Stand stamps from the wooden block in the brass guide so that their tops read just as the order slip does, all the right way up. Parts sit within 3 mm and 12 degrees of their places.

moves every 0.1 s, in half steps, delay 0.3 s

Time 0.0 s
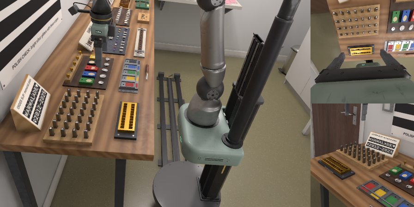C537 R465604448500600500498500600110e553548471

hold
B500505500
B500518500
B500533500
B501545500
B501550500
B500547500
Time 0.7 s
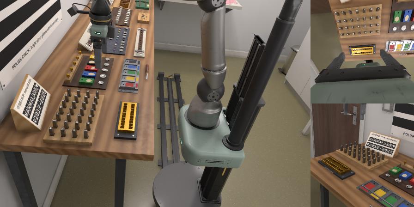C537 R465604445500600500498500600110e553548468

B500537500
B500522500
hold
hold
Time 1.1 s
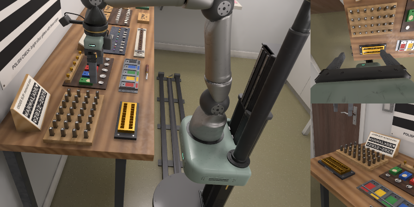C537 R465604421500600500498500600110e553548447

hold
hold
hold
R492506504500492500460
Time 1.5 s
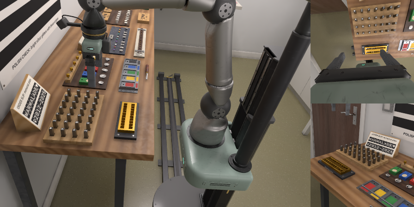C537 R465604419500600500498500600110e553548441

R483514510500482500460
R472524517500470500460
R464532521500462500460
R456544525500452500474
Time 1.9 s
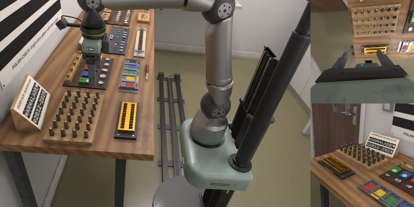C537 R464605419500600500494500600074e552548442

R450552527500444500500
R448556529500442500500
R448558529500444500500
R450560530499444502500
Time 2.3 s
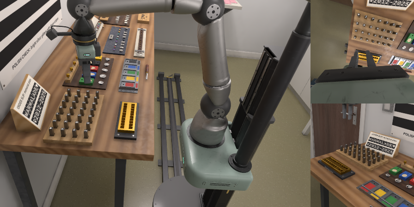C537 R456614424500600500462500592023e545550443

R450564530500442503500
R450570530502442501500
R450572527500442500500
R448576529499442502500
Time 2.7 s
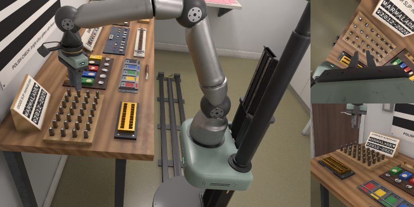C537 R444627431500600500426501567023e534555445

R448576529499444502500
R456568525500450500500
R467556521502460501500
R479538512500472503500
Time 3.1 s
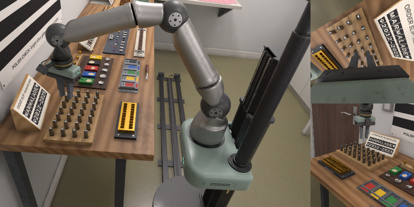C537 R433644437500600500404500528023e521562450

R487524508500482500500
R494510505500490500500
hold
hold
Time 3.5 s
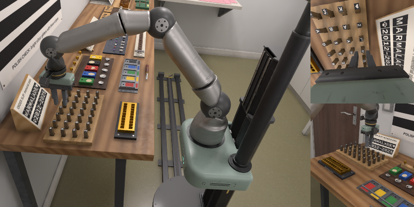C537 R426655441500600500400500501023e512570454

hold
hold
R501518498
R501534498
R501532498
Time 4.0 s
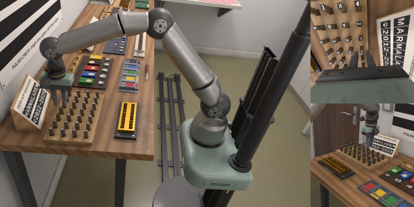C537 R426655441500600500400500498023e511571454

R500520500
R500510500
hold
hold
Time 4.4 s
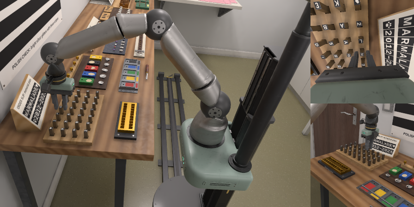C537 R426660441500600500400500498023e510572454

R500500500500500500477
hold
hold
hold
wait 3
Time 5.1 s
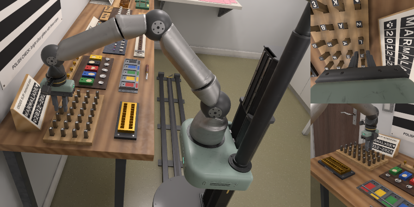C537 R426662441500600500400500498023e510572454

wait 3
R500488500
R502472501
R504454501
R510444497
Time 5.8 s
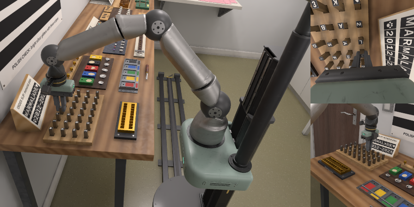C537 R426662441500600500400500498011e510572454

R529446492
R552458487
R574476481500502500500
R588492479
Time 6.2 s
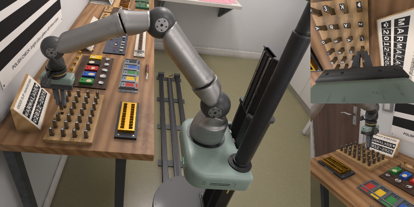C537 R427653441500600500400500498011e513569454

R596500479
R597500477
R596500475
R595500476
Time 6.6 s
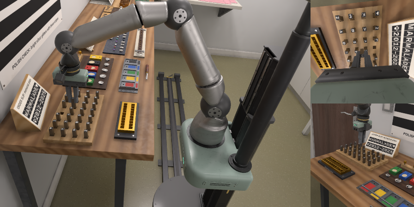C537 R442647437499600500400499499011e527559452

R596498479
R594498478
R586502479
R573506482
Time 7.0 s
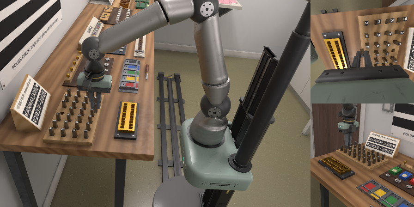C537 R461647432499600500400499499011e545550448

R550506487
R529506492
R512504497
hold
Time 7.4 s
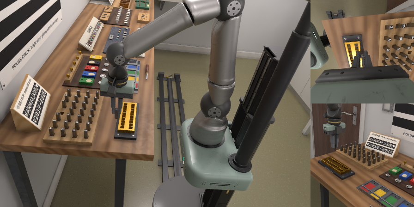C537 R481648428499600500400499499011e561546444

hold
hold
hold
R500518500
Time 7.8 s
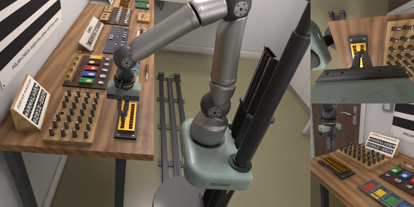C537 R487649426500600500400500499011e564546443

R501534498
R501540498
R500536500
R500528500
R500520500
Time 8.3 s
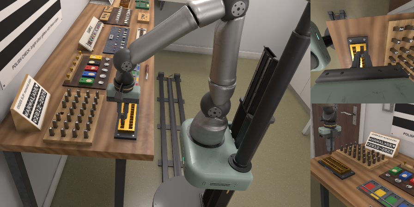C537 R487653426500600500400500499011e562546444

R500514500
R500512500500502500510
R500506500500502500508
hold
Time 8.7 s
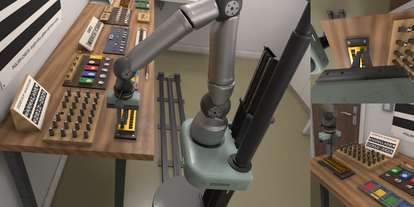C537 R487659426500600500400500499011e558547444

hold
hold
hold
hold
